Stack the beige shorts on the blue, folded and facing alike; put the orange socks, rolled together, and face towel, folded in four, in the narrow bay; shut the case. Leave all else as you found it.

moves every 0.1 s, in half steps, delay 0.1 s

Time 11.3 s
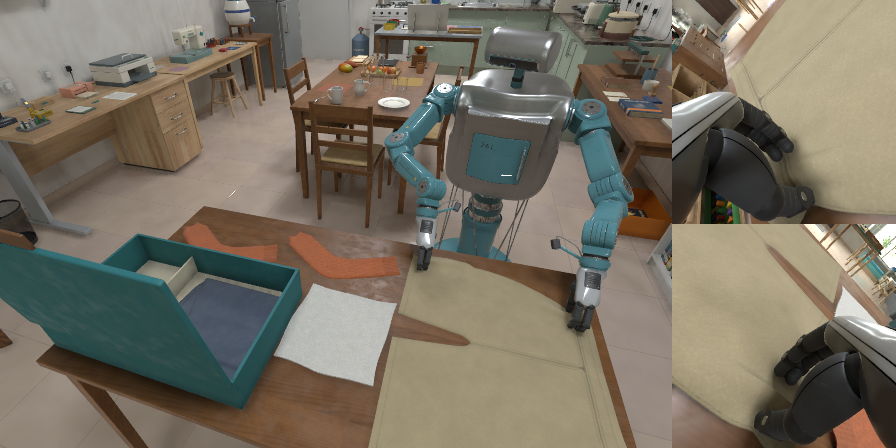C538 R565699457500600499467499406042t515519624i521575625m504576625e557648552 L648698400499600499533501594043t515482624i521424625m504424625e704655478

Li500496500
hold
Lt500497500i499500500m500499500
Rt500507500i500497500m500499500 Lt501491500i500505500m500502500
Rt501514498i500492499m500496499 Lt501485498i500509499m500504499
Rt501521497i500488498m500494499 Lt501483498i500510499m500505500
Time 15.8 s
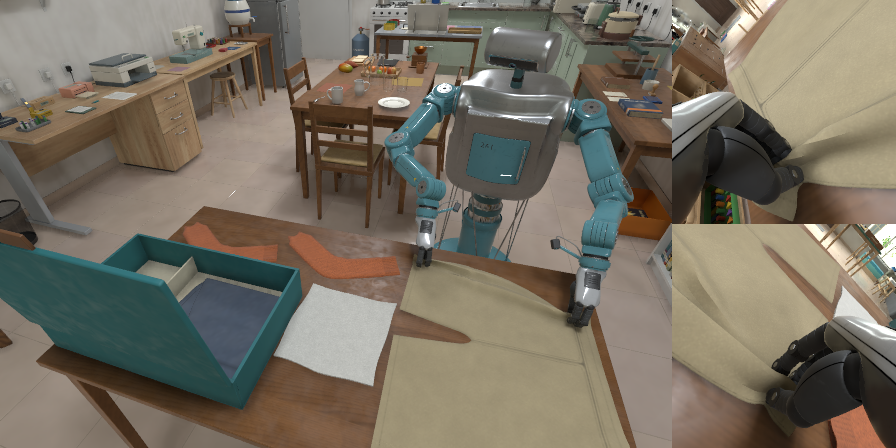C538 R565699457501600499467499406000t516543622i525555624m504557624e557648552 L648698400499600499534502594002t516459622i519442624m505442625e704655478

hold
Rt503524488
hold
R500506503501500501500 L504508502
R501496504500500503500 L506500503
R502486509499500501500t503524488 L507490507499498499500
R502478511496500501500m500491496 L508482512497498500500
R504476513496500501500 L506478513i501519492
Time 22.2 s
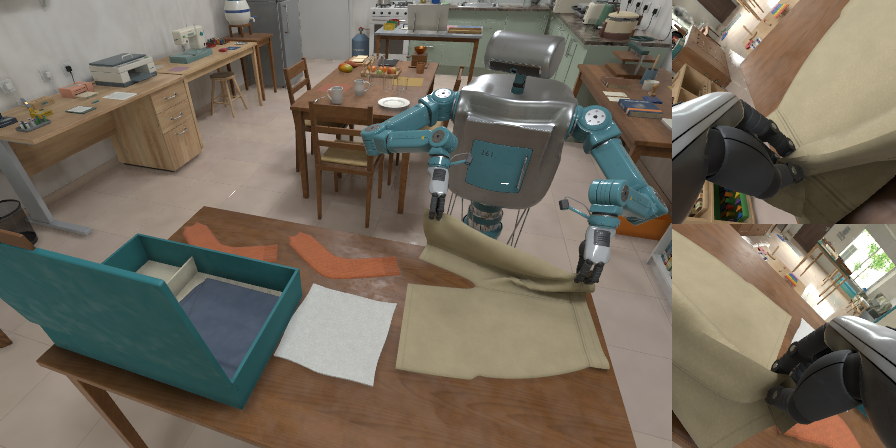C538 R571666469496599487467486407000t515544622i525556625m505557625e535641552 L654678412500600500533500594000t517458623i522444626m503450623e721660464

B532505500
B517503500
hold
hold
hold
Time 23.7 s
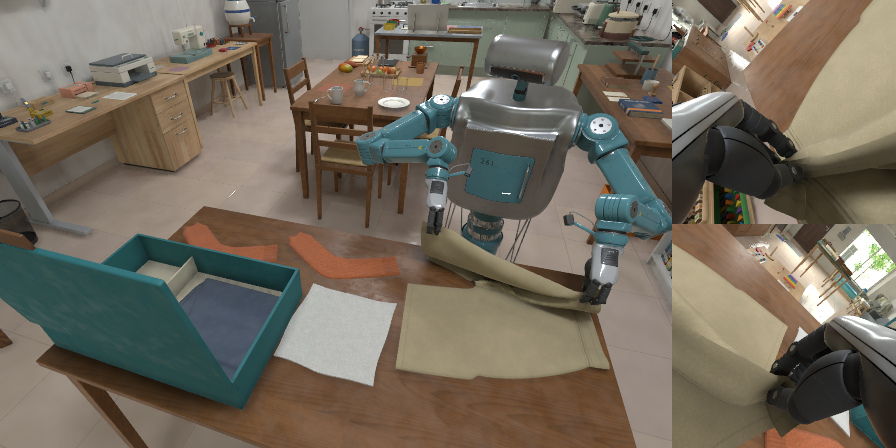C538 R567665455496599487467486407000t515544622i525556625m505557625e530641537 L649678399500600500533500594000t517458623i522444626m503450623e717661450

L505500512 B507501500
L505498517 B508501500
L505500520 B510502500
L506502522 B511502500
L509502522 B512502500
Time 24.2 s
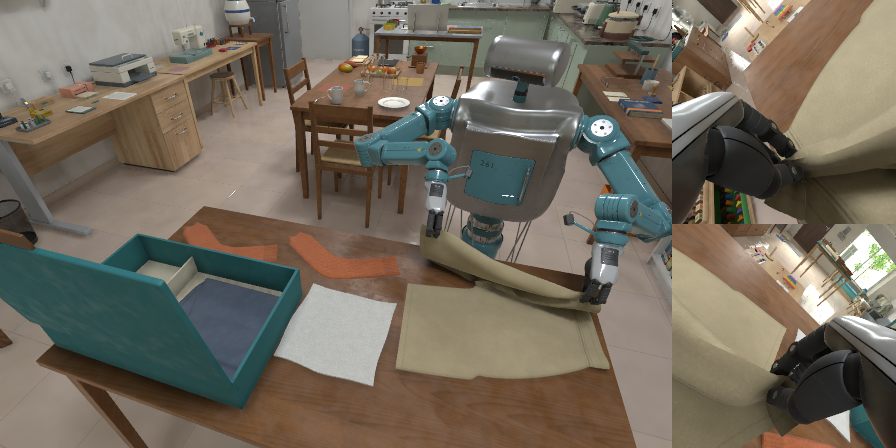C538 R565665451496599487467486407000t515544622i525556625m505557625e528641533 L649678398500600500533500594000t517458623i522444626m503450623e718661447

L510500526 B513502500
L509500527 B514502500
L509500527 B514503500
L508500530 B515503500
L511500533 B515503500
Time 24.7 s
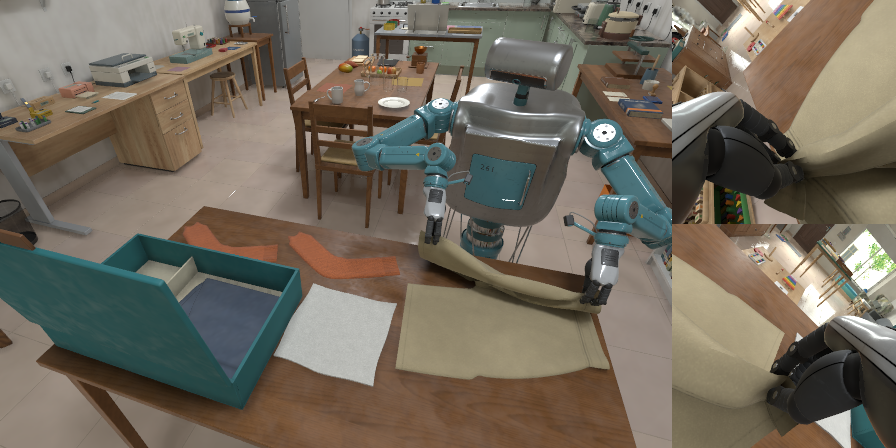C538 R563666444496599487467486407000t515544622i525556625m505557625e526641526 L649678398500600500533500594000t517458623i522444626m503450623e719663442

L510500532 B516502500
L510500532 B516502500
L510500532 B516503500
L513500532 B516503500
L513500532 B516503500
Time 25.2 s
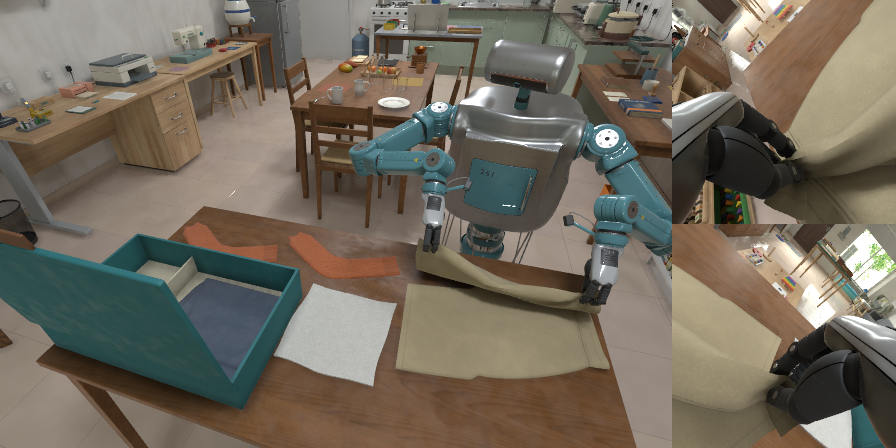C538 R560666435496599487467486407000t515544622i525556625m505557625e523641518 L649678398500600500533500594000t517458623i522444626m503450623e720664436

L508500530 B516503500
L508500530 B515502500
L510498529 B514502500
L509498527 B513502500
L509500524 B513502500
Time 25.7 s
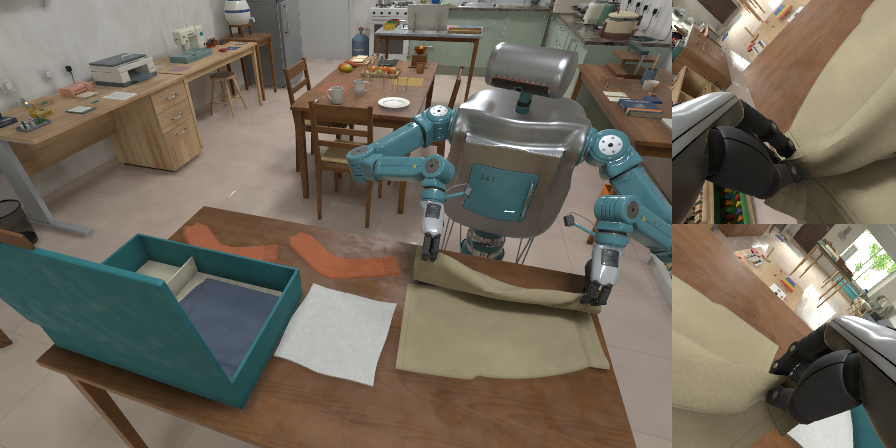C538 R557666427496599487467486407000t515544622i525556625m505557625e520641510 L649678398500600500533500594000t517458623i522444626m503450623e721665430

L507500523 B512502501
L506500522 B511502501
L508500520 B510502500
L506500516 B508502499
L504500513 B507501500
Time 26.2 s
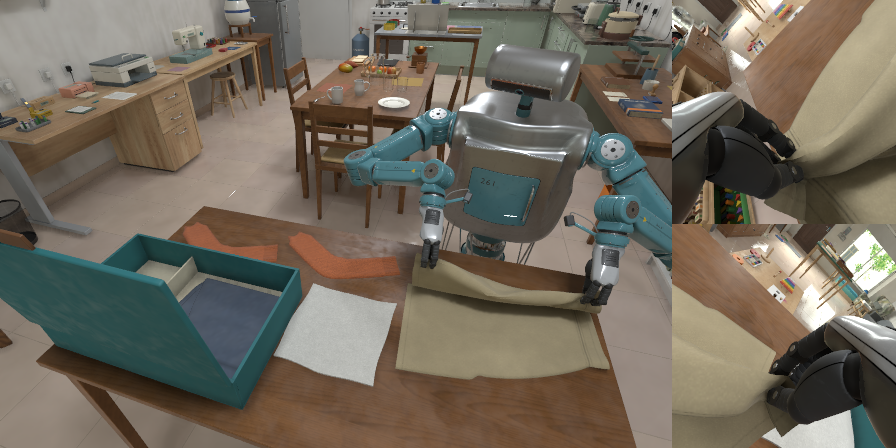C538 R555665421496599487467486407000t515544622i525556625m505557625e518641503 L649678398500600500533500594000t517458623i522444626m503450623e721665426

L505500512 B505501500
L502500509 B504500500
L503500506 B503500500
hold
hold
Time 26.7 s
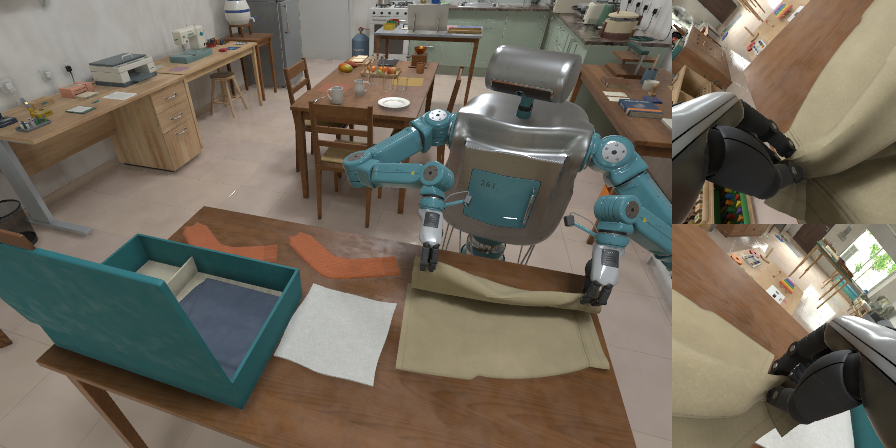C538 R554665418496599487467486407000t515544622i525556625m505557625e517641501 L649678398500600500533500594000t517458623i522444626m503450623e721665424

hold
hold
hold
hold
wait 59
R496508487513500496500 L498506491512500495500e495488488
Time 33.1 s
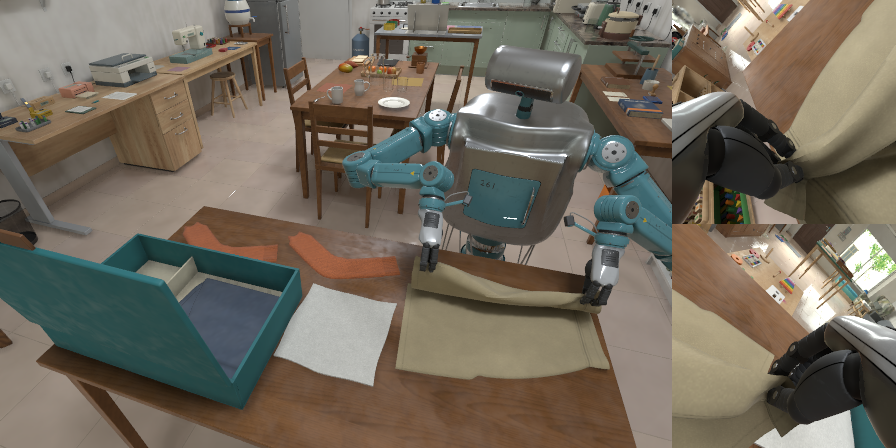C538 R554666418496599487467486407000t515544622i525556625m505557625e517641501 L649678398500600500533500594000t517458623i522444626m503450623e721665423

R491516476523500493500 L495510483523500493500e488476475
R490520468529500490500 L494512478529500490500e487472471
R490520468529500490500 L494512481529500490500e484472474
R492518470529500490500 L494510481529500490500e483472475
R490518471527500491500 L495512480527500491500e483472475
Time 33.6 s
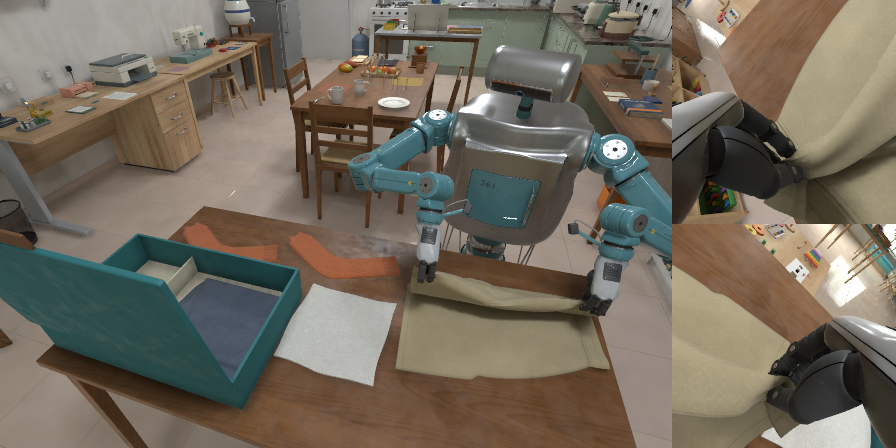C538 R553670412503600508467509406000t515544622i525556625m505557625e521639493 L648681394508597521532477592000t517458623i522444626m503450623e718660418

R490520468527500491500 L494514478527500491500e481474476
R490520468527500491500 L494512478529500490500e480474478
R492520470527500491500 L494512481530500492500e476474479
R489520470527500491500 L494514481527500491500e474476480
R489522470529500490500 L494514481527502491500e471476480
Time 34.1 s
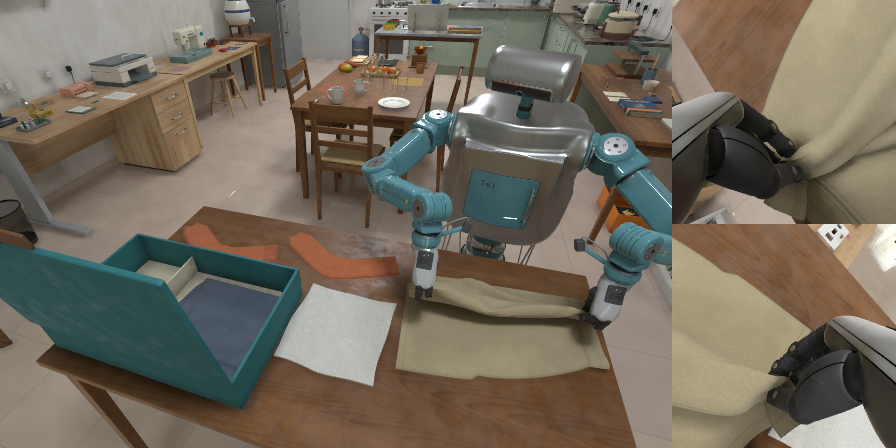C538 R550675406512593534469536412000t515544622i525556625m505557625e531636481 L646684390516587546529451583000t517458623i522444626m503450623e712653412

R490520471527500491500 L495512480526500493500e471478483
R495512483 L498508489517500495500e479486489
R497504494504502499500
L500498500
hold
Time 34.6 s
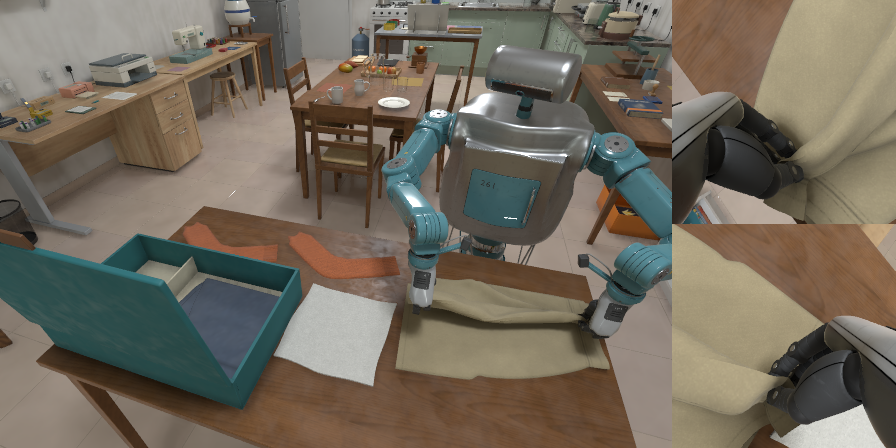C538 R549678402517586547471550419000t515544622i525555625m505557625e544631470 L646686388521578558526438574000t517458623i522444626m503450623e706649409

hold
hold
hold
R499500501
R497500503 L499500501 B501500502
R495500507500502500500 L494500503500502500500 B501499504
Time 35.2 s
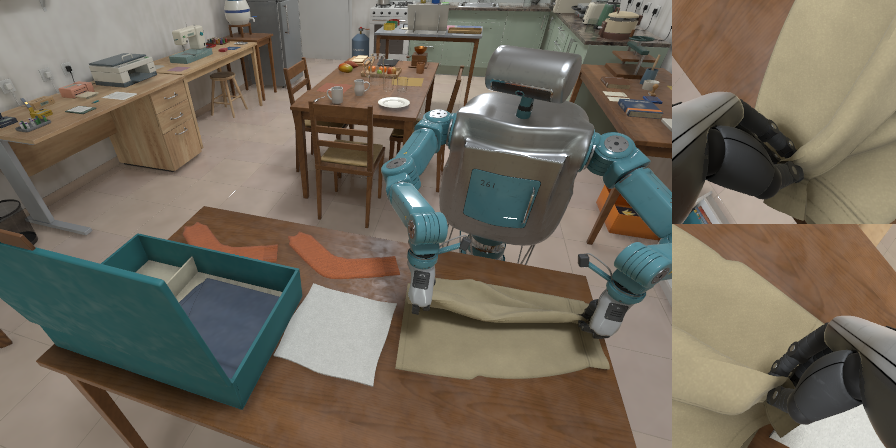C538 R549678402517587547471550418000t515544622i525555625m505557625e543631471 L646686388520579558526438574000t517458623i522444626m503450623e706649409

R494500511 L490500501 B502498506
R491500517500504500500 L489500502500504500500 B503497509
R486500521500506500500 L486500502500506500500 B503497512
R485500522500506500500 L484502503500506500500 B504496514
R483498526500506500500 L480500505500506500500 B504496515
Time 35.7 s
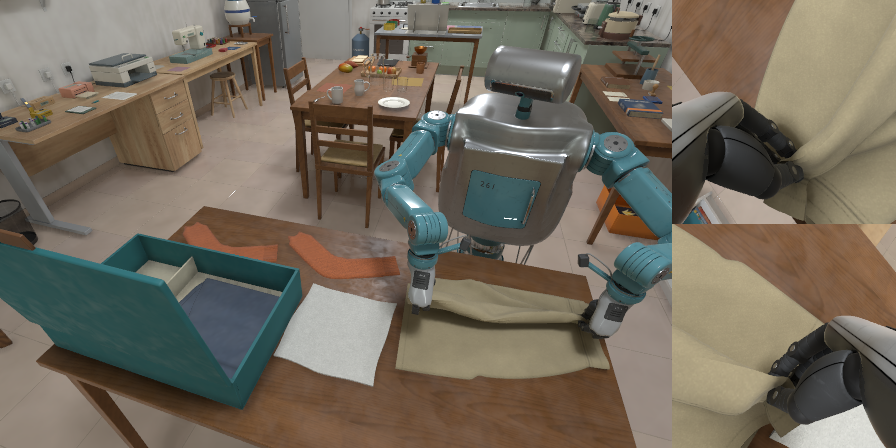C538 R549678402517587547471550418000t515544622i525555625m505557625e539633470 L646686388520579558527438574000t517458623i522444626m503450623e706649410

R480500529501506499500 L477500505500508500500 B505495517
R480500532501508499500 L477500505500508500500 B505495518
R480498534500508500500 L474498504500508500500 B506494520
R477500537500510500500 L473498506500508500500 B506494521
R475500538500510500500 L471500507500510500500 B507494522
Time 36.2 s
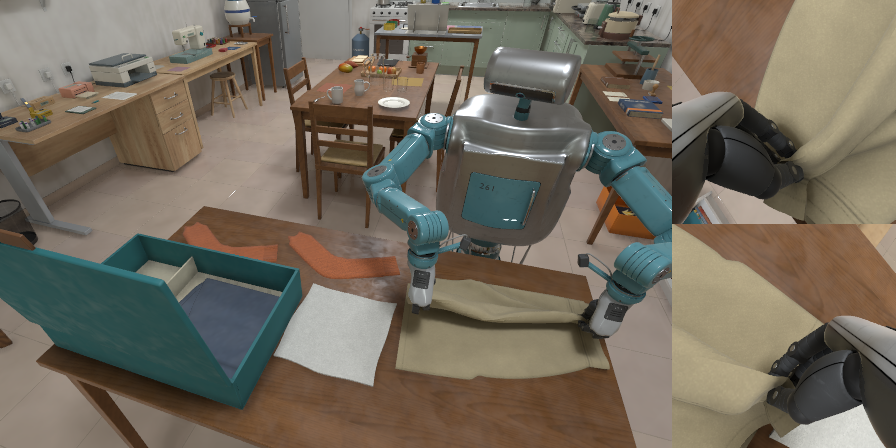C538 R549678402516587547471550418000t515544622i525555625m505557625e530636469 L645685388520579558526438574000t517458623i522444626m503450623e705649411

R477500537501510499500 L471502507500510500500 B507494523
R477500537501510499500 L470500506500510500500 B507494523
R474500540500510500500 L470500506500510500500 B506494523
R474500540500510500500 L471498507500510500500 B506494523
R475500538501508499500 L473500506500508500500 B506493523
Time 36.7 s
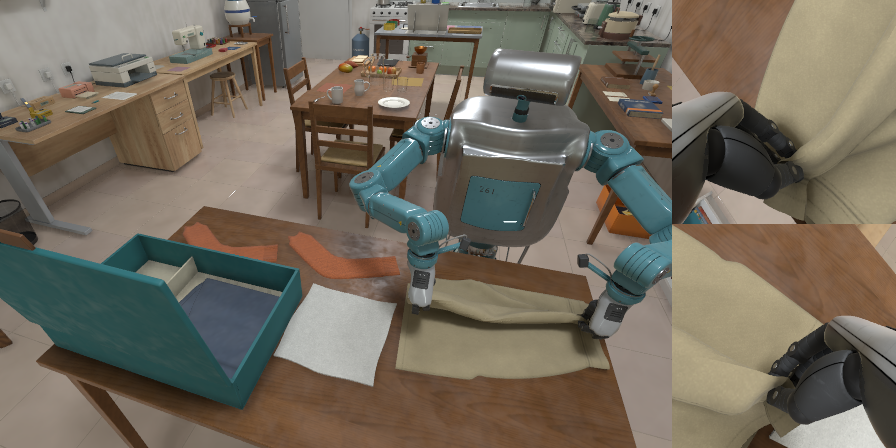C538 R549678402517587546471549418000t515544622i525555625m505557625e521639465 L645686388521579558526438574000t517458623i522444626m503450623e703650413

R478500536503508500500 L473500506500508500500 B506494522
R478500536501508501500 L473500506500510500500 B506494520
R481500533500508500500 L476500506500510500500 B506495519
R480500529500508500500e473496527 L478500506500508500500 B505495518
R483500526501508499500 L480500505500506500500 B505496516
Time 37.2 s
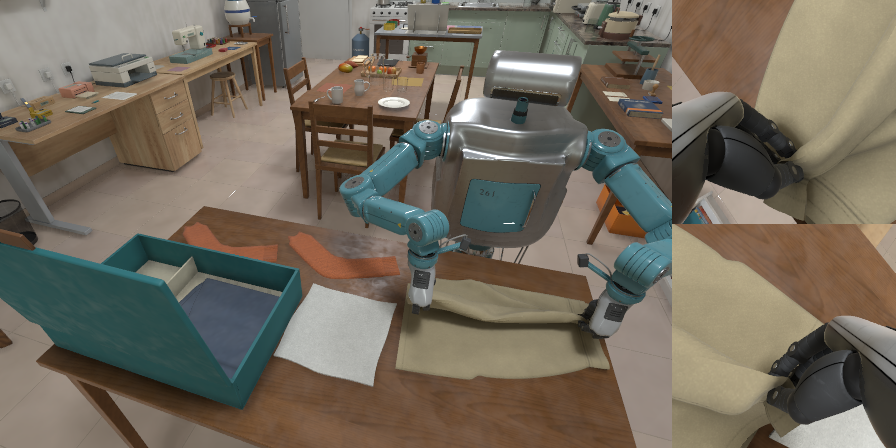C538 R549678402516587547471550418000t515544622i525555625m505557625e514640462 L645686388521579558526438574000t517458623i522444626m503450623e702649415

R486498523501506499500 L483498505500506500500 B504496514
R488498519500504500500 L484498503 B503496512
R488500516500504500500 L489500502500504500500 B503497510
R491500514 L491500502 B502498507
R495500507 L494502500500502500500 B502499505
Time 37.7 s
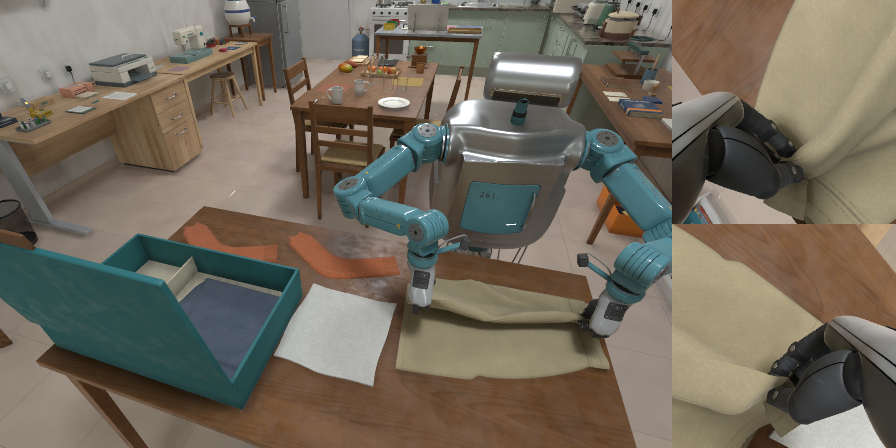C538 R549678401517587547471550418000t515544622i525555625m505557625e510640459 L646686388521579558526438574000t517458623i522444626m503450623e701650416

R498500504500502500500
R499500501
hold
hold
hold
hold
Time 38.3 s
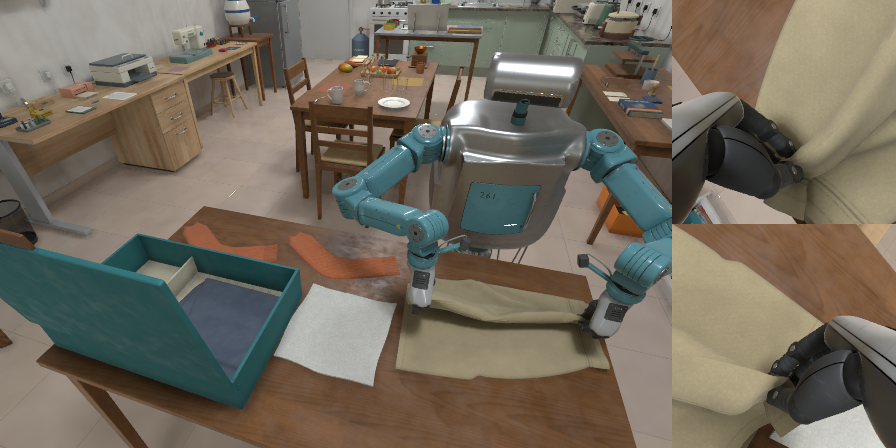C538 R549678401517587547471550418000t515544622i525555625m505557625e509640459 L646686387520579558526438574000t517458623i522444626m503450623e701650416

R496508490504500499500 L499504499501500499500
R492518480509500498500 L499506496e497492497
R493522474510500496500 L497508494504500499500e499486496
R491522476510500496500 L499508496e500486494
R491520476510500496500 L499508496504500499500e497490494
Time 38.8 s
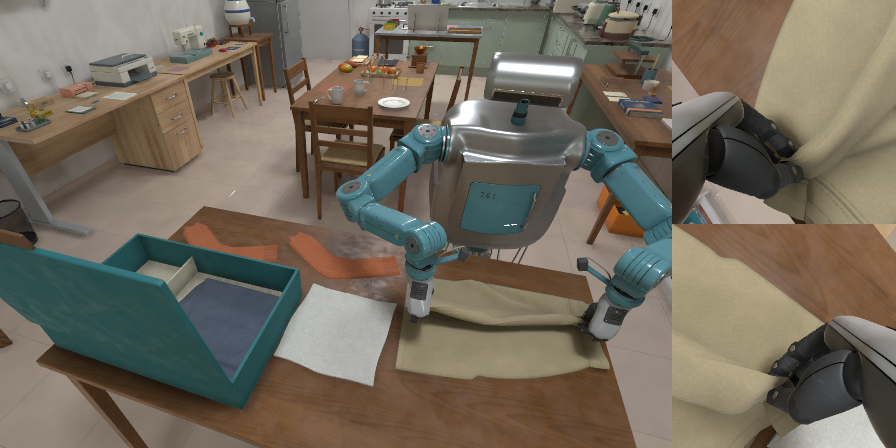C538 R548681398519583552472555422000t515544622i525555625m505557625e512640456 L645687387521577560526437573000t517458623i522444626m503450623e701648416

R491522476510500496500 L499508496504500499500e496490496
R491522476511500498500 L497508494e494490497
R491522476511500498500 L497508494503500500500e494490497
R493522474510500496500 L499510496504500499500
R493520477509500498500 L500508494
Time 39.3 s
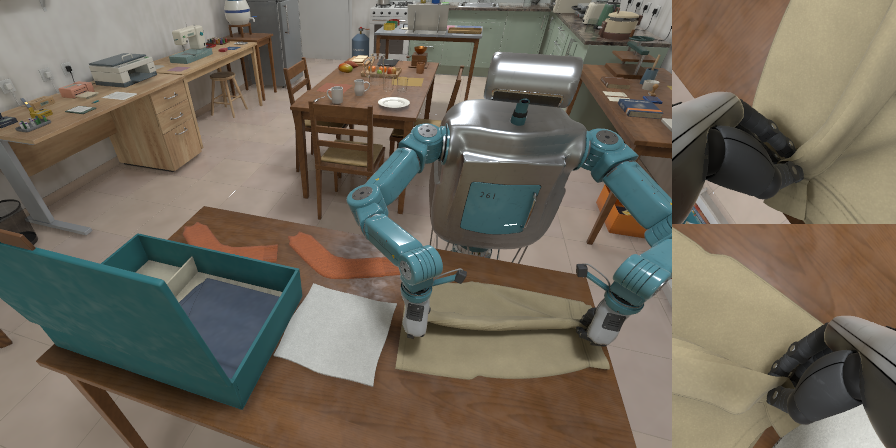C538 R545687392521577561474564428000t515544622i525555625m505557625e519641450 L645689386522575562525434571000t517458623i522444626m503450623e700646414

R495512486 L500504497501500499500
hold
R499500499500500500500
hold
hold
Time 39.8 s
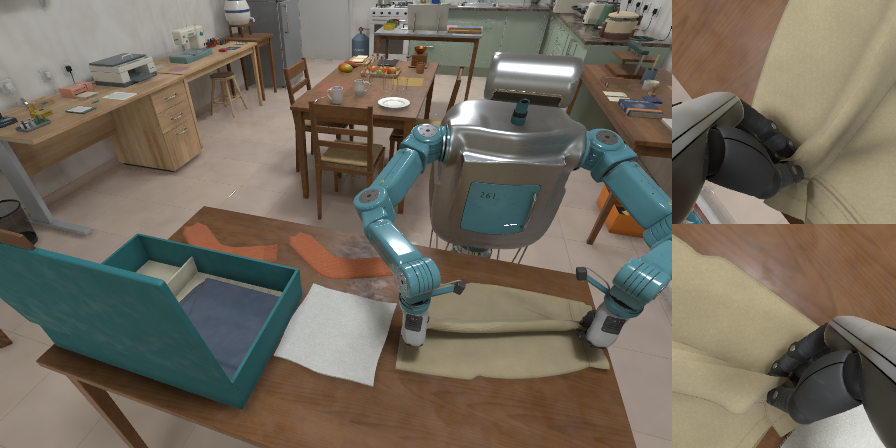C538 R544689389522574563475567430000t515544622i525555625m505557625e523641446 L645690385522574563525433570000t517458623i522444626m503450623e698646414

hold
hold
R494502497 L499502496
R490506492 L496502493
R491506490 L496502493
R492504491t504525487 L497502494
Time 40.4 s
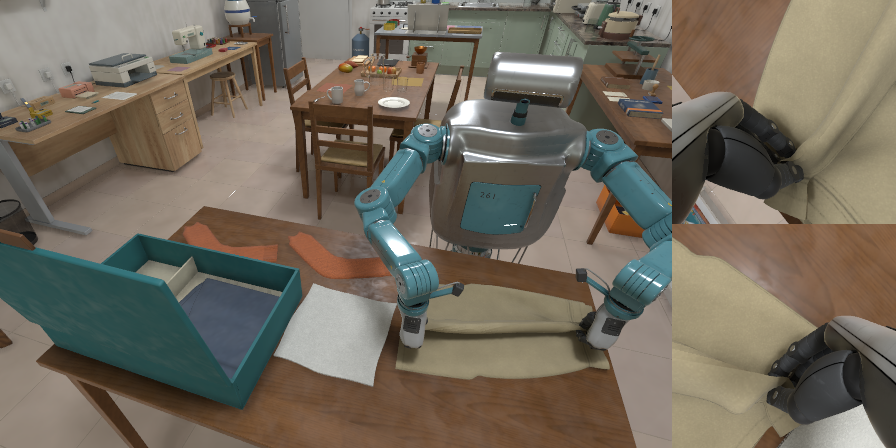C538 R543690388522574563475567430000t515544622i525555625m505557625e523641446 L644690384522574563524433570000t517458623i522444626m503450623e698645414

R496500493t503518492i495485494m499492497 L500502494t501480491i498516493m501503499
R497498494t501503499i496494498m499498499 L500500494t499494497i498507497m501498500
Rt500490502i498505500m499504501 L499498496t498509501i499496500m501489502
R497498497t501492502i498502500m500502501 Lt498506501i498500499m501493502
R499496496t501486501i498509500m500507500 L499496499t497511501i499495499m501489502
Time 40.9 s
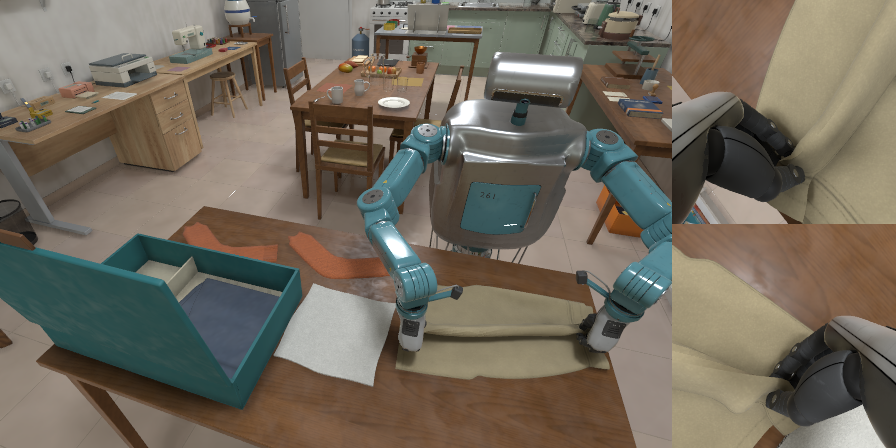C538 R542690387522574563475567430005t514539624i522558625m504558625e525640445 L644690383522574563524433570004t516462624i521442626m504443624e696645414

R499496496t501494501i499503500m500502500 L499496496t498506501i499497500m500497501
R500496497t500493500i500506500m500506500 L499494496t499508500i500492500m500493500
R500496497t500499500i501501500m500502500 Lt500502500i500498500m500499500
R500494497t500494500i500507500m500507500 L499496499t501506500i501494500m500494500
Rt500499500i500502500m500502500 L499496499t501501500i500499500m500499500
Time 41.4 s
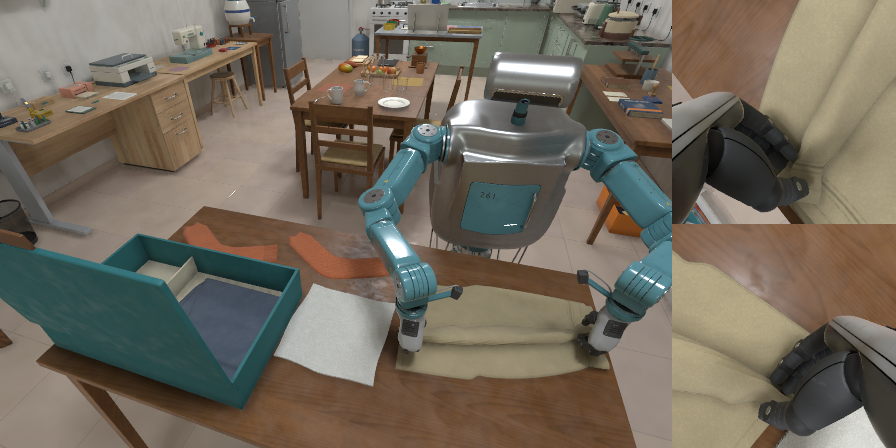C538 R542689386522574563475567430021t515529625i521564625m504564626e526639444 L643689382522574563525433570020t514471625i521436625m504436626e696644413

R499496499t500494500i500506500m500506500 L499496499t500507500i500493500m500493500
R499496499t500499500i500501500m500501500 L500496500t500502500i500499500m500499500
Rt500493500i500506500m500506500 L500496500t500506500i500494500m500494500
R500498500t500499500i500501500m500501500 Lt500502500i500499500m500499500
R500498500t500494500i500506500m500506500 L499498499t500507500i500493500m500493500
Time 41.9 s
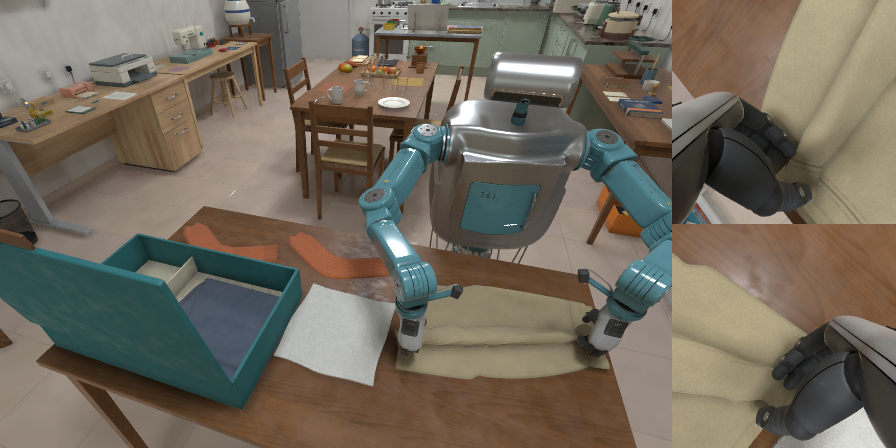C538 R542688385522574563475567430034t515523625i521571625m504571626e526639444 L643688382522574563525433570033t515477625i521429625m504429626e695644413

Rt500490500i500510500m500510500 Lt500511500i500489500m500489500
Rt500489500i500511500m500511500 Lt500511500i500489500
hold
hold
hold
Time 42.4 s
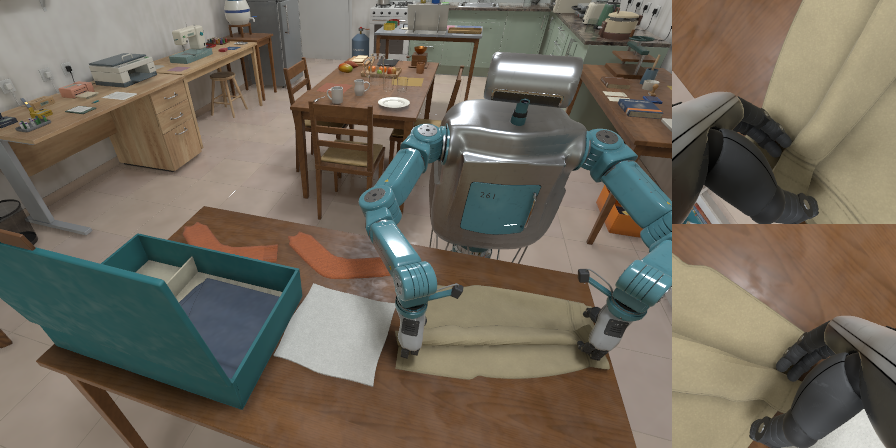C538 R542688385522574563475567430057t515511625i521583626m504583626e526639443 L643688382522574563525433570057t515489625i521417625m504418626e695644413

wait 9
R510488499487498504500t500497500i500503500m500502500 L497490500487498504500t500503500i500497500m500497500
R518478499474494507500t500498500i500502500 L494478503476496509500t500502500i500498500m500498500
R522474504470494508500t500495500i500505500m500505500 L493474504470494508500t500505500i500496500m500495500
R522476504470494508500t500498500i500502500m501502500 L491476502470494508500t500502500i500498500m500497500
R523480501469494507500t500494500i500505500m501505500 L491480502470494508500t500505500i500495500m500494500
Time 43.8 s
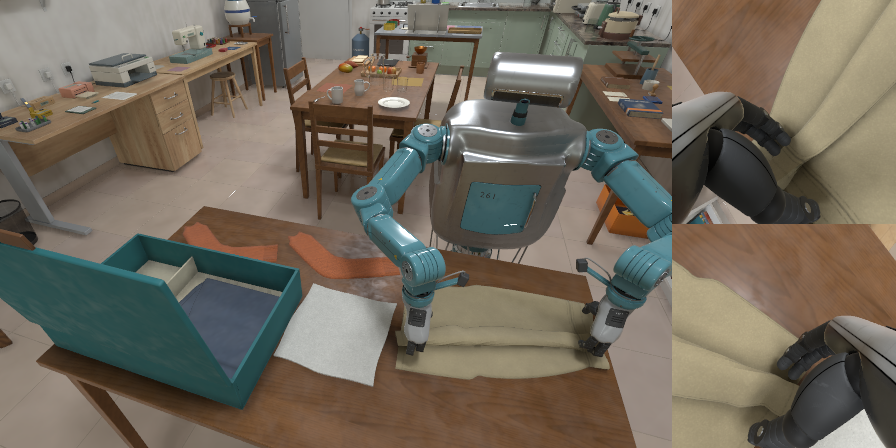C538 R545684385517583552474555420062t515508625i521586626m504586626e520639448 L642685382518584552525445580062t515492625i521415625m504415626e701644414

R524482503469494507500t500497500i500503500m500503500 L491482502470494511500t500503500i500497500m500497500
R524486505470494508500t500494500i500506500m500506500 L490488504468494510500t500506500i500494500m500494500
R524490505470494508500i500503500m500504500 L488492505470494508500t500503500i500497500m500497500
R522498507470494506500t500495500i500504500m500505500 L488496505471494507500t500505500i500495500m500495500
R524500508471494504500t500496500i500503500e479506524 L487498506471494504500
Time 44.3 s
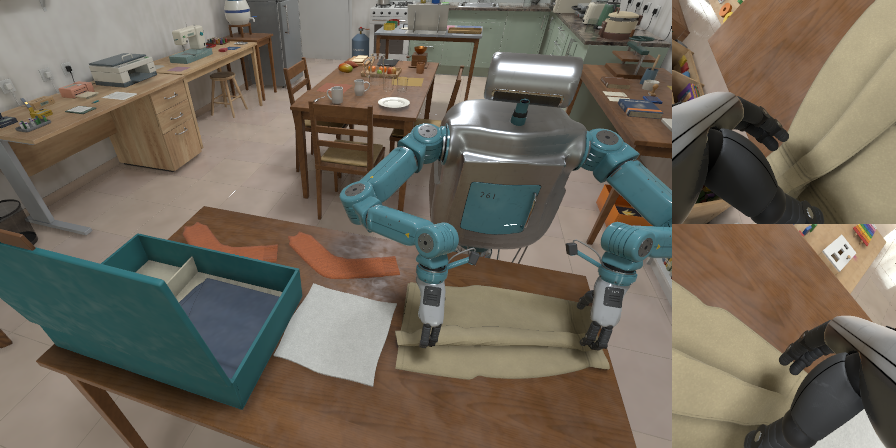C538 R551681385507596527476528407076t515502625i521592626m504592626e514641455 L639681382508596527524472593075t515498625i521408625m504408626e708646417

R526500511471494504500t500496500i500504500m500504500 L484502506471494504500t501504500i500496500m500496500
R528500510471494504500t500496500i500504500m500504500 L483502508471494504500t501504500i500497500m500497500e503506503
R528504513471494504500i500503500 L481502509471494504500i500497500m500497500
R529504514471494504500t501497500i500504500m500504500 L480500508471494504500t500503500i500497500m500497500
R530504516471494504500 L480504508471494504500t500503500i500497500m500497500
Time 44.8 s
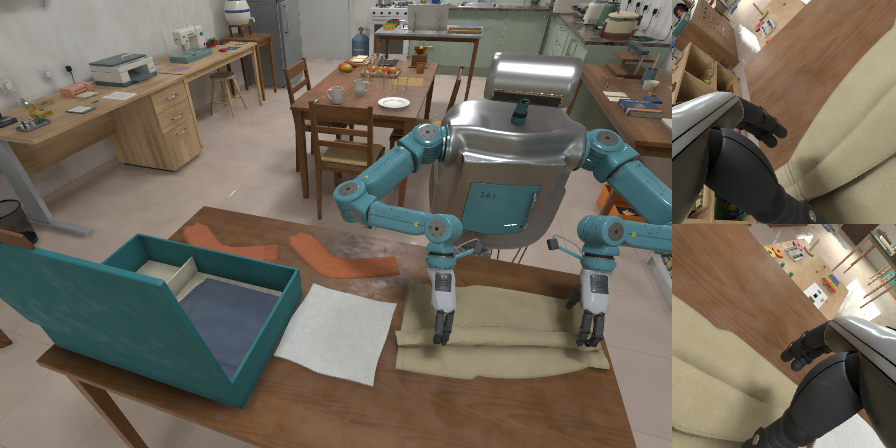C538 R557681386502600501480501402088t515495625i521598626m504598626e509644461 L635681382502600502519498598087t515504625i521402625m504403626e710648418

R529504514471492504500t500497500i500503500m500504500 L480504508471494504500t500503500i500497500m500496500
R526506514471492504500 L481504509471494504500t500502500i500498500
R523506514471494504500t500497499i500502499m500503499 L483504508470494506500t500503499i500497499m500496499
R521506514471494504500 L485506508470494506500
R519508512471494504500t500497499i500504499m500503500 L487506506471494504500t500503499i500498499m500497499
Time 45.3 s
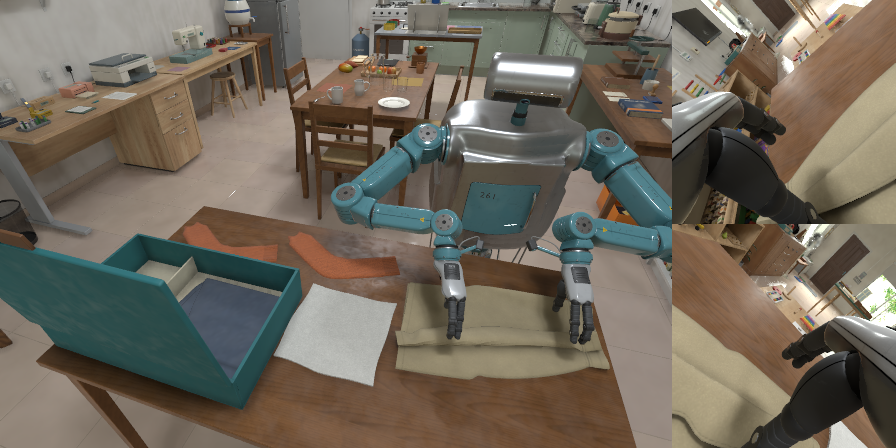C538 R564682389498597475487475404096t515491624i521601626m504603626e508649466 L630682384498597475514525596096t515509624i521397625m504397626e707653419

R514508509470494503500t500497499 L491506505471494504500t500503499i500498499m500497500e487516504
R510510508473494503500i500505498 L493508504473494503500e490514504
R504512504483496502500 L496510501483496502500e493510504
R503514500 L499512499i500499500
R501518499 L500518497
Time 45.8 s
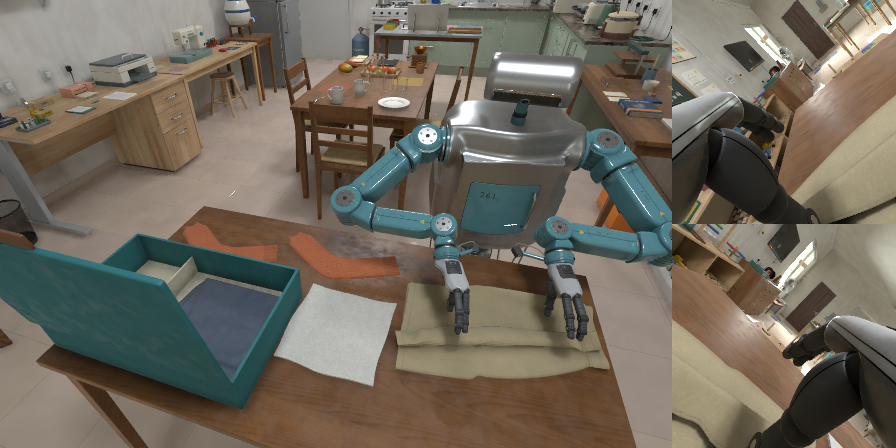C538 R567684390497588453493453412096t515488623i521602625m504606626e507655472 L627683384496589454508547588096t515512623i521395624m504393625e704657420

R500520497 L500522497
R499522496 L499524499
R499522496 L499524499
R499516499
L500506500
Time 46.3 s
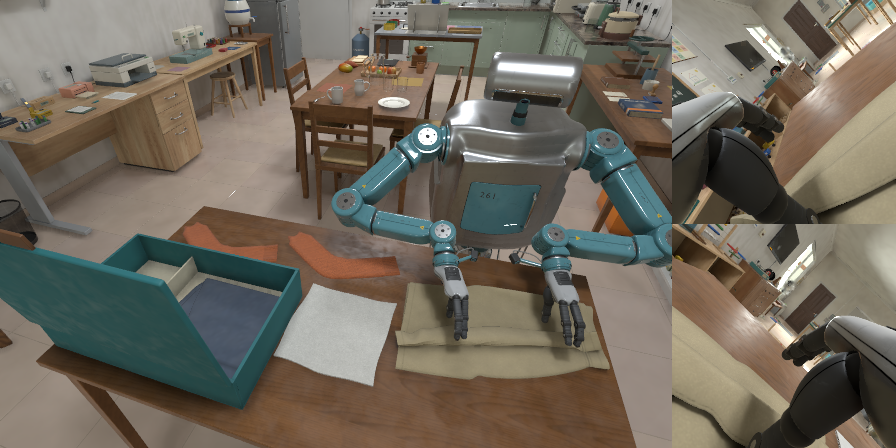C538 R568689390497588453493453412096t515488623i521601626m504606626e508658473 L627689383497588454507547588096t515512623i521394624m504393625e704660422

hold
R500500500
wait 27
R500502494 L499502493
R501504489e502494490 L501504486499500501500
R501504483 L499504482
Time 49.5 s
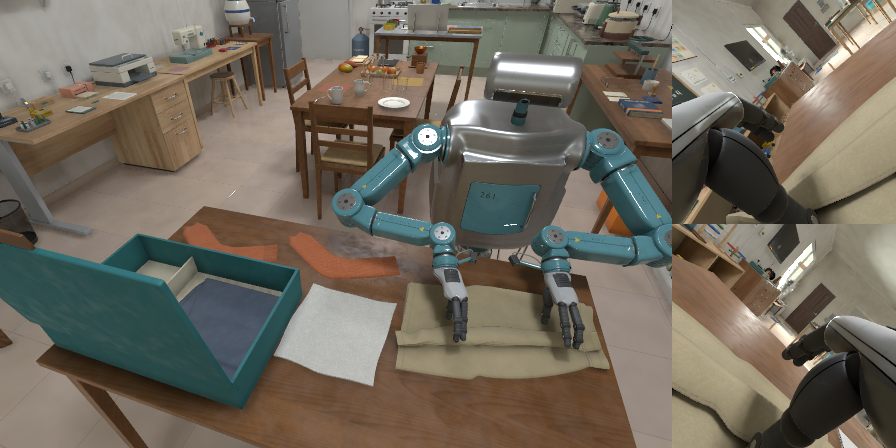C538 R567690389497588453493453412096t515488623i521601626m504606626e508658473 L627690383497589454507547588096t515512623i521394624m504393625e704660422

R501504483501498501500 L499502482
R499502482 L498500483
R498500480500500500500 L499498482
R500498479 L500498479
R498498477 L500498479e499490493
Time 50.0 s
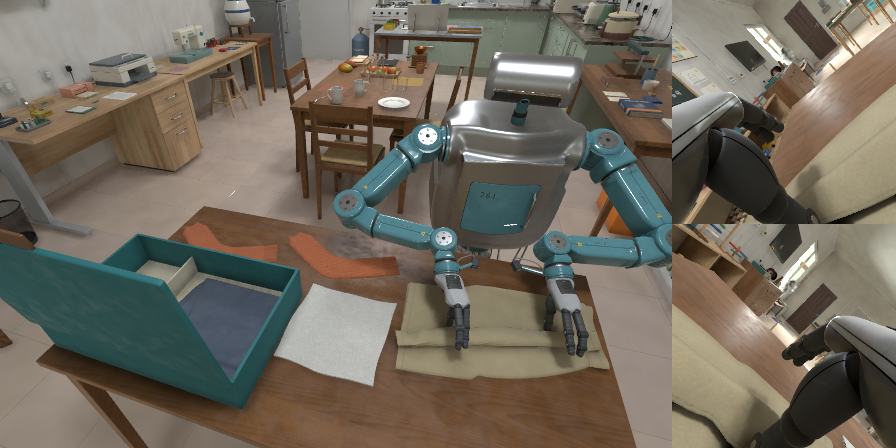C538 R567690385497588453494453412096t515488623i521601626m504606626e509657470 L627690378496588453507547588096t515512623i521394624m504393625e704659421

R498496477 L500498479e499490493
R498496474 L498496477e497492494
R500496473 L500496476e497492497
R500496473 L498494474
R499494472 L498494474
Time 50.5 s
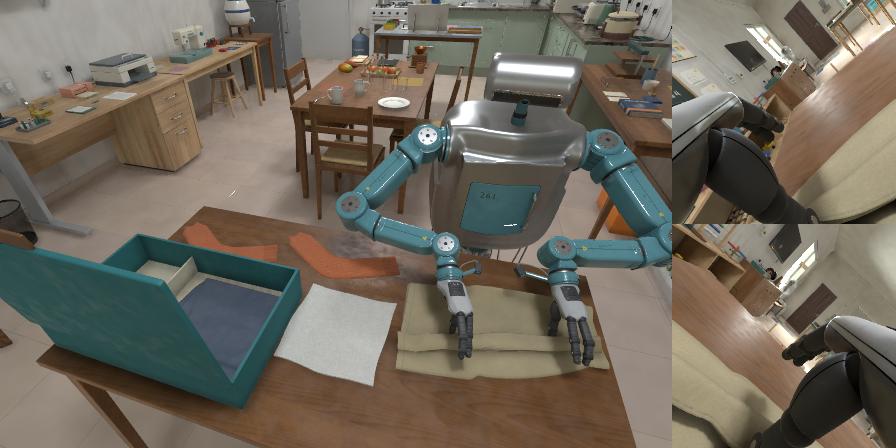C538 R567690378496588453493453412096t515488623i521601626m504606626e511657466 L626690372496588453507547588096t515512623i521394624m504393625e704657420

R499494469 L497494473
R499494469 L499494472
R499494469 L499494472
R500496467 L500496473
R499496466 L499496472
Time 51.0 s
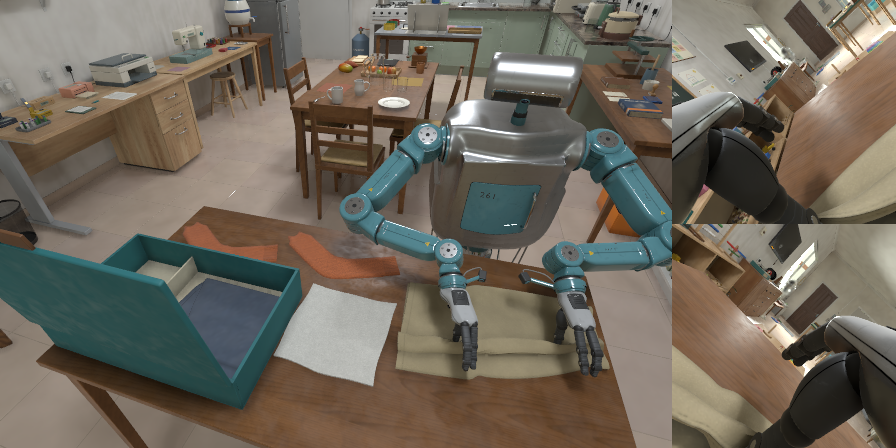C538 R567688370497588454493453412096t515488623i521601626m504606626e514656462 L626688365496588453507547588096t515512623i521394624m504393625e703656419

R499496466 L499496472
R498498464 L500498470
R498498464e514490479 L500498470e493488493
R498496464 L500498470
R499498463 L497498470
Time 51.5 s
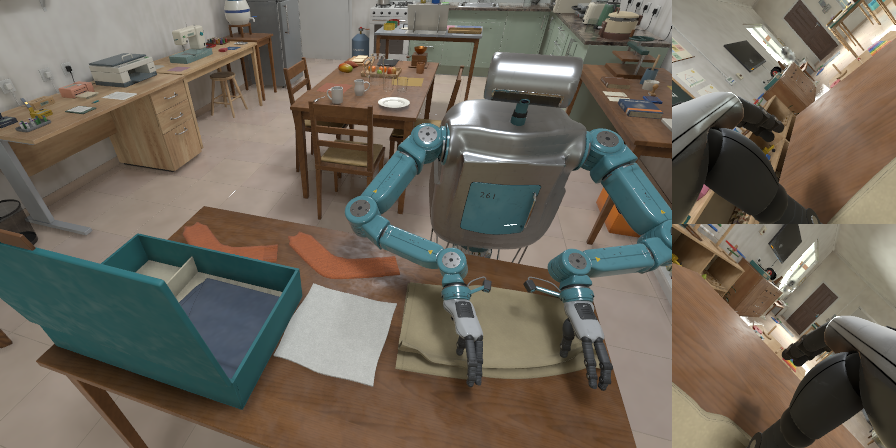C538 R566688361496589454493453412096t515488623i521601626m504606626e517655458 L626687357496588453507547588096t515512623i521394624m504393625e701654418

R498498462 L497498470
R498498462 L497498470
R498498464 L499498472
R500500476 L499500482
R499500490
